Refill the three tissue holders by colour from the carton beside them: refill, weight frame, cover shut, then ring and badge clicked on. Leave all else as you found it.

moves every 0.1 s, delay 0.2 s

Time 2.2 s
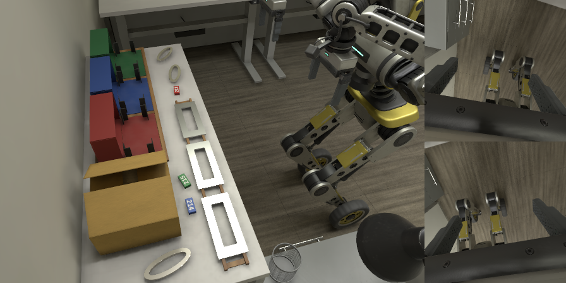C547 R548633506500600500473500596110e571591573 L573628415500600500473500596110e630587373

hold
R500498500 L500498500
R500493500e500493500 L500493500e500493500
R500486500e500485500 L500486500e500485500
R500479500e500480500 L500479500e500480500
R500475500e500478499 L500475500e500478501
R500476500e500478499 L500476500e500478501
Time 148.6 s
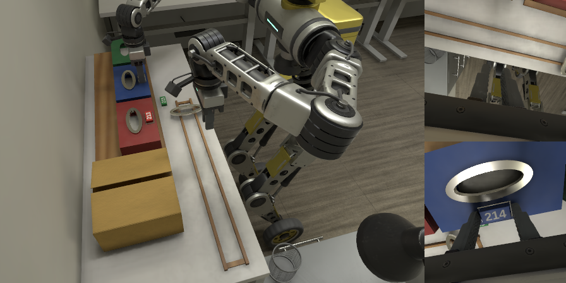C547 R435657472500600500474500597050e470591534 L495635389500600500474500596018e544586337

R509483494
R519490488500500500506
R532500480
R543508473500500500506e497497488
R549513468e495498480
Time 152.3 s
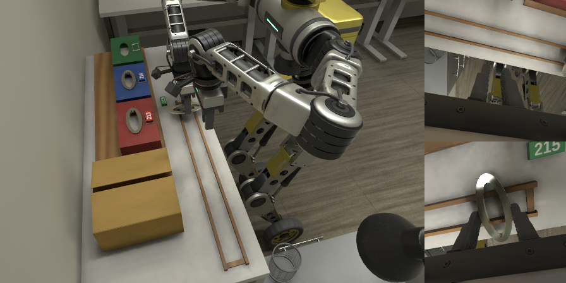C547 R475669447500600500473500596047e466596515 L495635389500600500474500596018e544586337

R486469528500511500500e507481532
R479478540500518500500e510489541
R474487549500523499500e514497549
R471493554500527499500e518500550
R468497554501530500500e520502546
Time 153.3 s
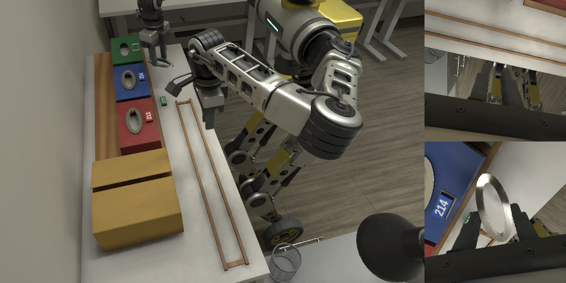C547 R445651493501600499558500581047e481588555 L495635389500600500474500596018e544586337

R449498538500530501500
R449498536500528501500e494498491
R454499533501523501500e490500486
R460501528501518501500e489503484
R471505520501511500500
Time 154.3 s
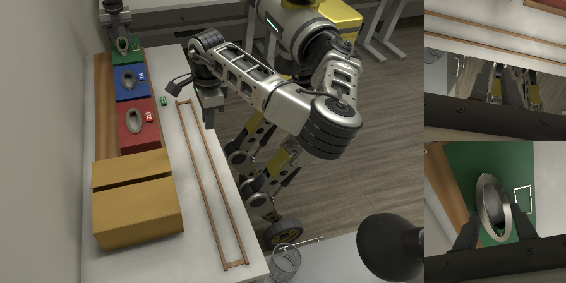C547 R410653521501600499596500527047e476592548 L495635389500600500474500596018e544586337

R501507501
R502512501
R502513501
R500510500
R500512500
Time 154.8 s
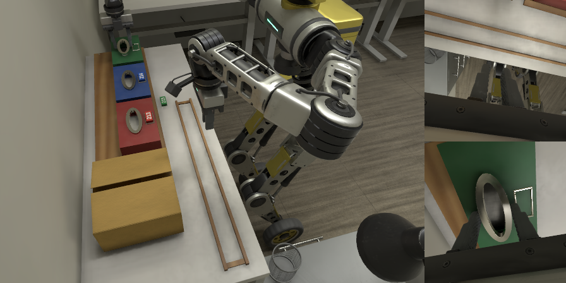C547 R410657521501600499596500527047e476593549 L495635389500600500474500596018e544586337

R500516500
R500522500
R500527500500500499500
R501528500
hold
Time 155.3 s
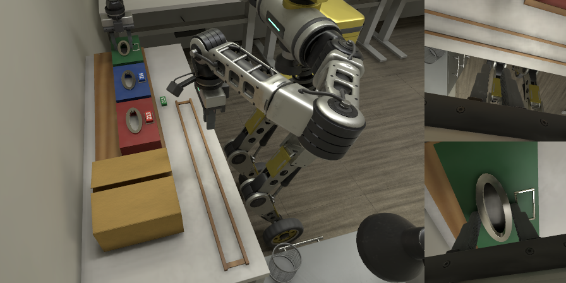C547 R410657521499600499596501527048e476594549 L496635389500600500474500596018e544586337

R501528500
R500526500
R500518500
R500508500
R500502500
R500498500
R500497500
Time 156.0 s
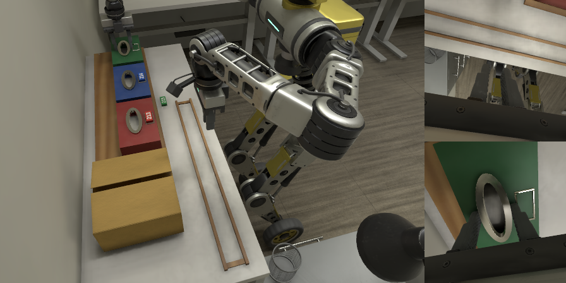C547 R410657521501600500596500527047e476594549 L495635389500600500474500596018e544586337

hold
hold
hold
R500492500e501494500
R500484500e502489500
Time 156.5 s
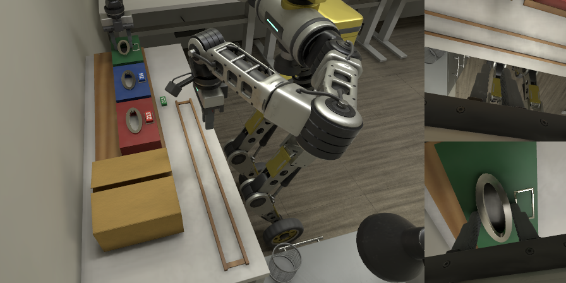C547 R410657521501600499596500527047e476594549 L495635389500600500474500596018e544586337

R500488500
hold
R500500500
hold
hold
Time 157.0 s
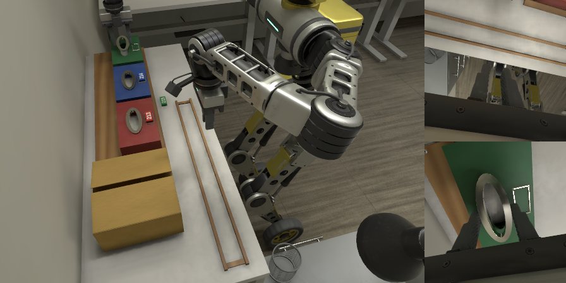C547 R410652521501600499596500527047e476591549 L495635389500600500474500596018e544586337

hold
R500508500499501500500
R500514500
R500513500499501499500
R500509500499500500510
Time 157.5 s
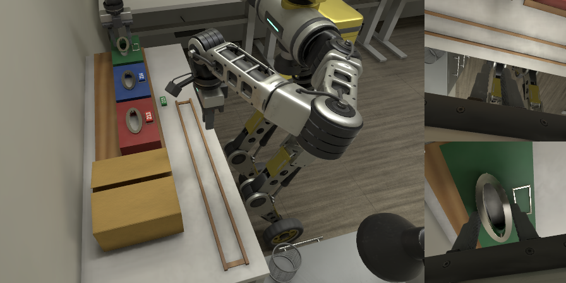C547 R410655521501600498596500526047e476592549 L495635389500600500474500596018e544586337

R500504499500500500508
R500501500500500500500
hold
hold
R500497500501500500500
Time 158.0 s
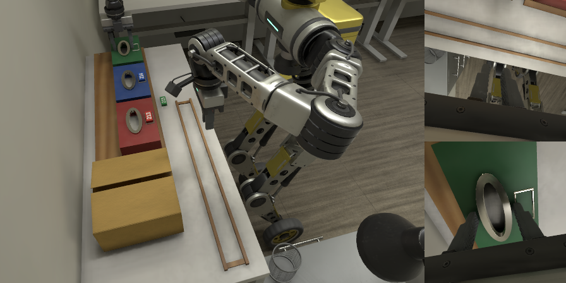C547 R410657521501600498597500526056e476594549 L495635389500600500474500596018e544586337

R500494501502500501474
hold
hold
R500500500
R500501500
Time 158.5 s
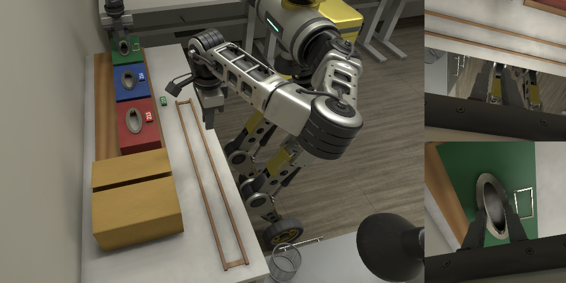C547 R410656521500600499597500526029e476593549 L495635389500600500474500596018e544586337

R500505500
R500511500
R500514500
R500520500
R500525500
R500530500
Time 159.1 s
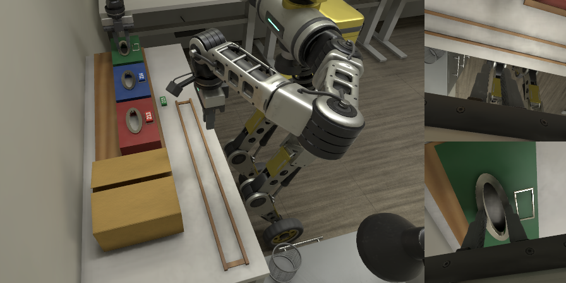C547 R410657521499600499597501526029e476593549 L495635389500600500474500596018e544586337

R500530500
R500530500500500499500
hold
R500528500
R500521500
R500513500
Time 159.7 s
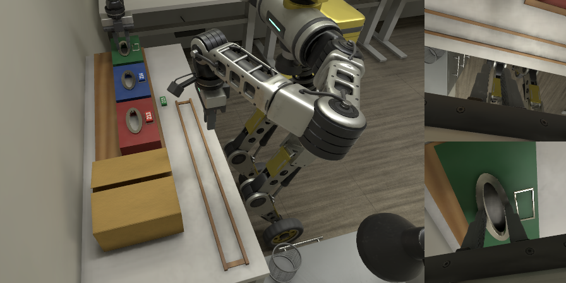C547 R410657521499600500597501526030e475594549 L496635389500600500474500596018e544586337

R500505500
R500498500500500500526
R500497500
hold
L500500500
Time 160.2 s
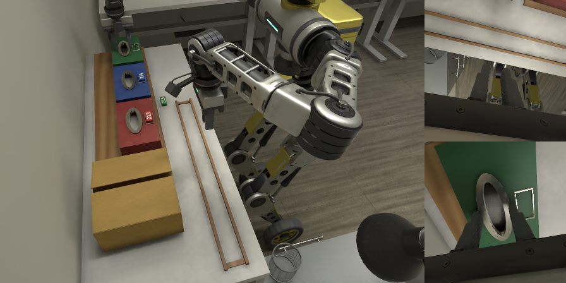C547 R410656521500600500597500526055e476594549 L495635389500600500474500596018e544586337

hold
R500503500
R500506500
R500505500
hold
hold
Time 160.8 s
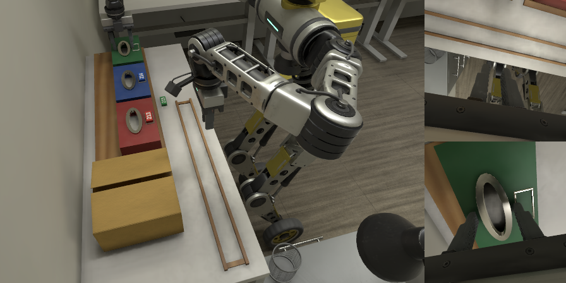C547 R410657521500600500597500526056e476594549 L495635389500600500474500596018e544586337

R500501500500500500460
R500501500500500500460
R499501500500500500460
R500501500500500500490
R500501500500500500490
R500499500500500500490
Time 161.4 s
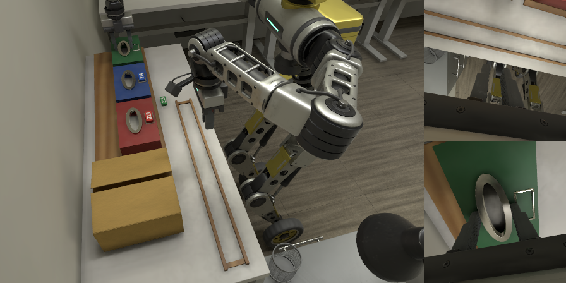C547 R410657521500600500597500526047e476594549 L495635389500600500474500596018e544586337

R500498500
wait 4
R500500500
R500502500500500500510
R500502500500500500507
Re500496499
hold
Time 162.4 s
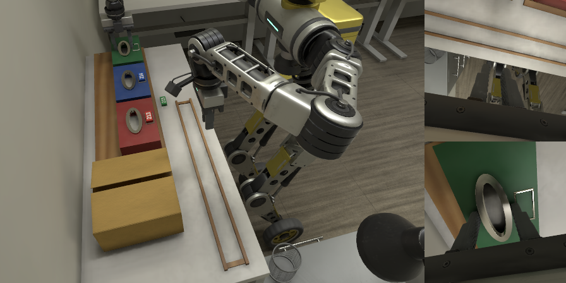C547 R410657521500600500597500525058e476594549 L495635389500600500474500596018e544586337

R500500500
R500491499
R501482498500499501500
R506481492500497501500
R512485485500493501500
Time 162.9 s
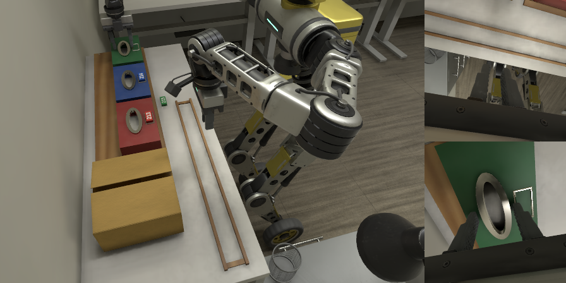C547 R410653521500600500597500526054e476591549 L495635389500600500474500596018e544586337

R520491473499484502500
R527496462499475502500
R529498459500469503500
R529500460501467504503e501495500
R528502462501467504500e499495497
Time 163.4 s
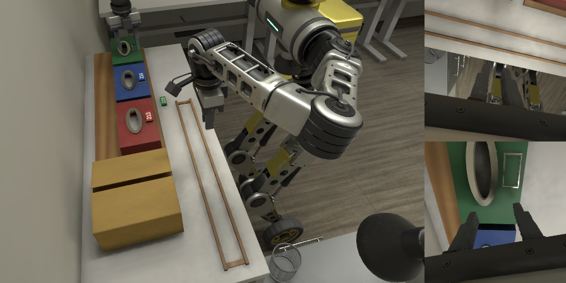C547 R420649507497600499584503553054e478589552 L495635389500600500474500596018e544586337

R527502463501467503500e497496494
R526502463501467504500
R526502463502467504500
R527503462503468504500
R527504461503468504500
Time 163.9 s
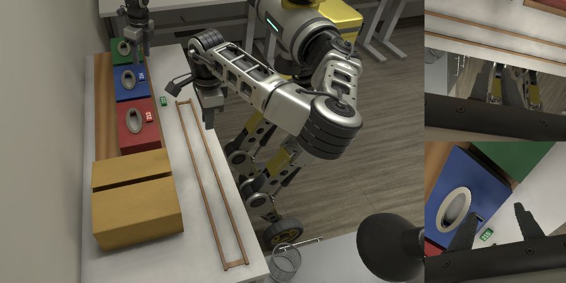C547 R437650484489599497529506596057e477587549 L495635389500600500474500596018e544586337

R527508463503471504500
R525513466502475503500e490499477
R520522472502482502500
R514529480501489502500
R508528490500495501500
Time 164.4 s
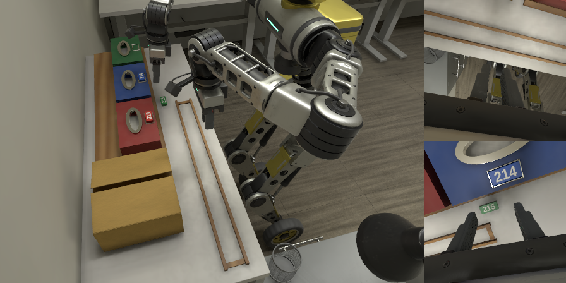C547 R451656464484599496478501598057e471587537 L495635389500600500474500596018e544586337

R503521497
R500512499
hold
hold
hold
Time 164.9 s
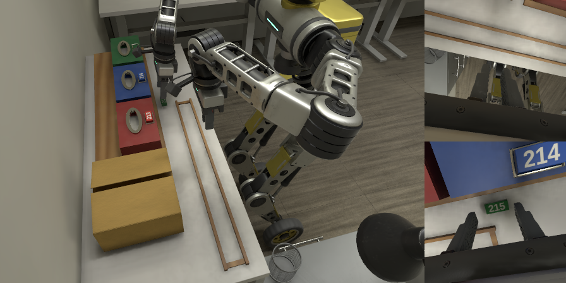C547 R453666462483598495474500597057e469592533 L495635389500600500474500596018e544586337

R500507501
R500514501
R500518501
R500519500e498506494
R500516500501500500500e498503494
R500511500e499505497
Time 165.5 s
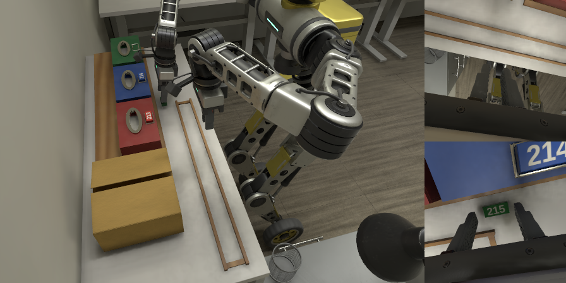C547 R453672462483598495474500597057e469595532 L495635389500600500474500596018e544586337

R500506501
hold
R500499500
R500499499500500500460
R500500500500500500460
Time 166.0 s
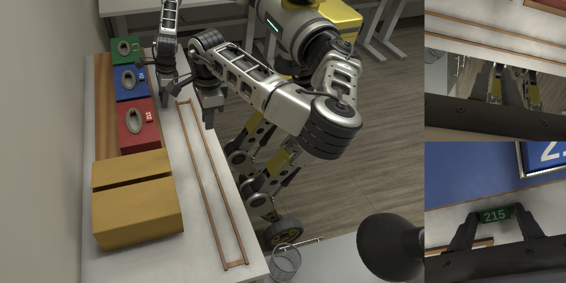C547 R453676462483598496474500597057e468597532 L495635389500600500474500596018e544586337

R500500500500500500460
R500500500500500500490
R500500500500500500490
R500500500500500500490
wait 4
R500492502
R500484505
R498483516
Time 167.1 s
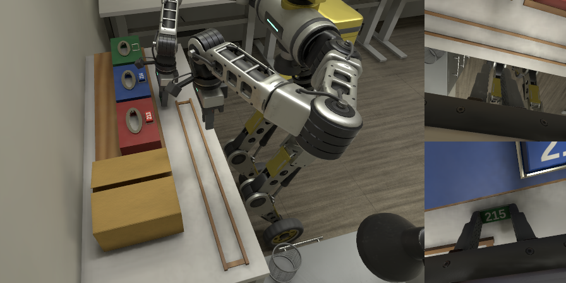C547 R453676462483598496474500597043e468597532 L495635389500600500474500596018e544586337

R496485529
R495483543
R492479553e526491549
R487478556e530492547
R482478555e531497542
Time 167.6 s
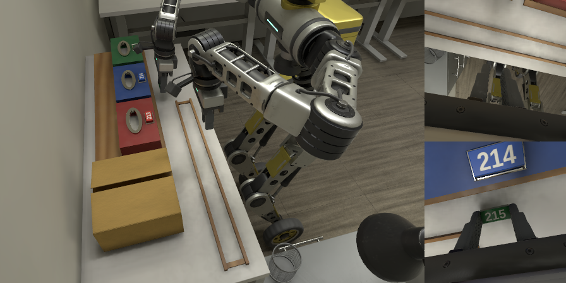C547 R451667475483598496474500597043e474593545 L495635389500600500474500596018e544586337

R475478552e527500532
R469479549e522499523
R463480546e514498513
R461482543
R464487538
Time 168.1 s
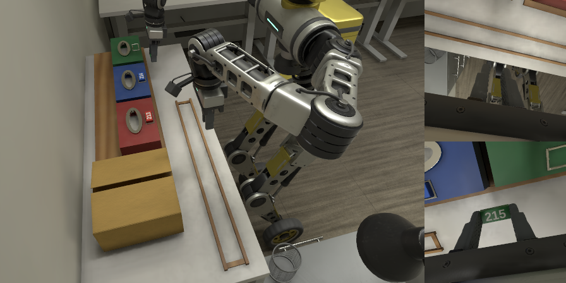C547 R440655504483598495474500597043e489591566 L495635389500600500474500596018e544586337

R469493531
R479501521
R488506511
R495506505
hold
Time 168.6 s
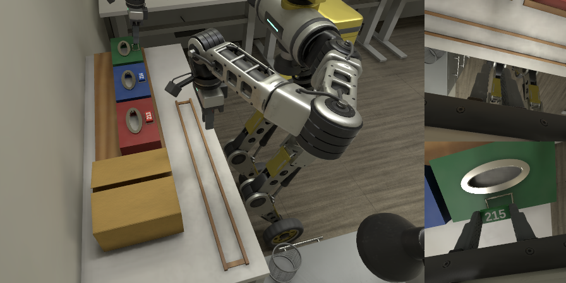C547 R422649523484599496474500597043e490591567 L495635389500600500474500596018e544586337

hold
hold
R500507499
R500513498499501500500
R500514498
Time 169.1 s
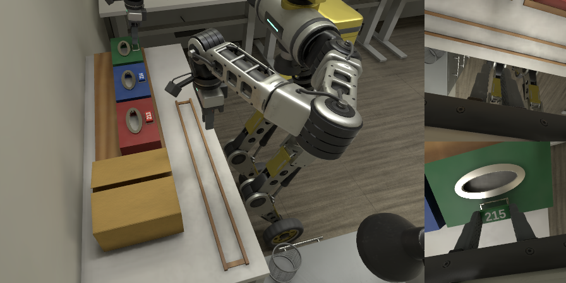C547 R421651524483598496474500597043e490592567 L495635389500600500474500596018e544586337

R500511500
R499512500
R499515500500500499500
R499520500
R499525500
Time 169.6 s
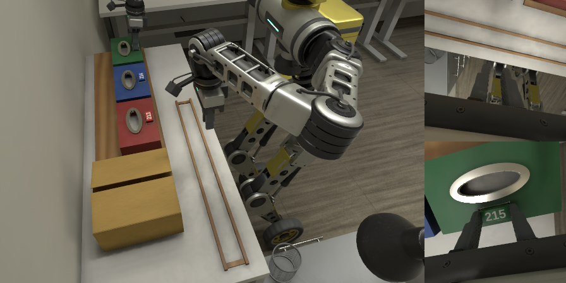C547 R421656524482598495475500597043e489594566 L495635389500600500474500596018e544586337

R499526500e495504496
Re497502497
R499525500
R499523500
R500515500
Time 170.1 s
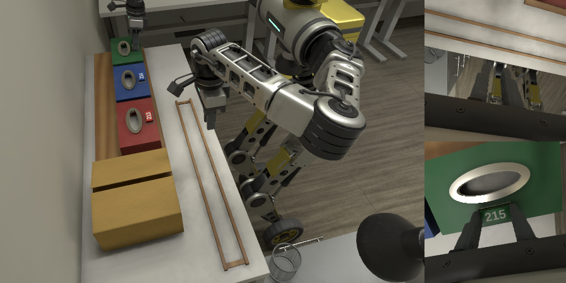C547 R421657524482598495475500597043e489593566 L496635389500600500474500596018e544587337

R500506500
R500500500
R500495500500500499500
R501495500
hold
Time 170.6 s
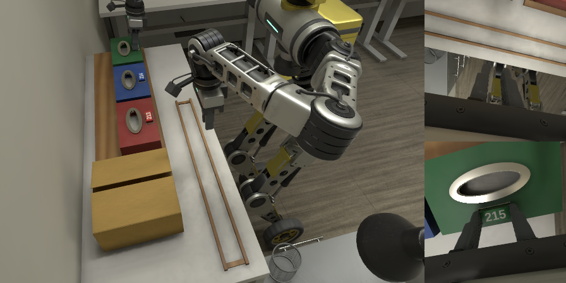C547 R421657524483598495475500597043e489593566 L495635389500600500474500596018e544587337

hold
hold
R501501500
R501502500500500500510
R501501500500500500507
R501499500
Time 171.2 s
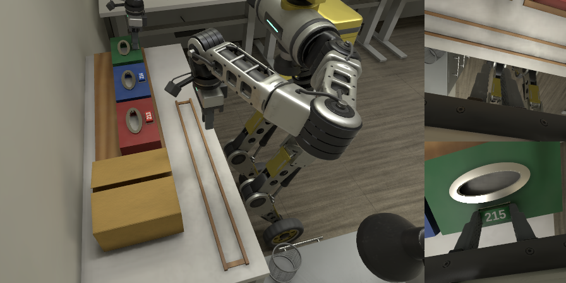C547 R421656524483598495475500597043e489593566 L495635389500600500474500596018e544587337

R500491501
R500481502
R503475506
R507471512
R512469520
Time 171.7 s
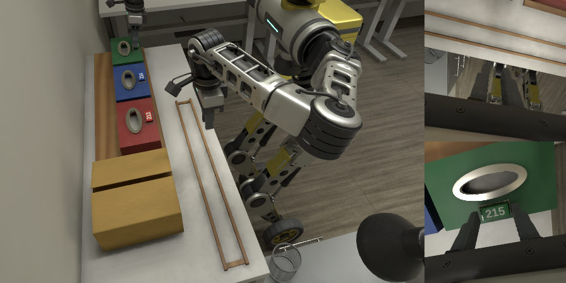C547 R421652524483598495475500597050e490592567 L495635389500600500474500596018e544587337

R514470525
R512477522
R508486514
R504493507
hold
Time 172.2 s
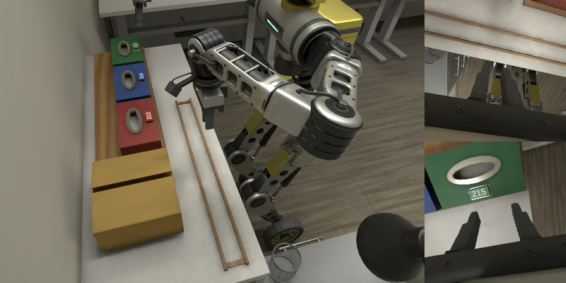C547 R427636534483598495475500597050e498591573 L495635389500600500474500596018e544587337

hold
hold
hold
hold
hold
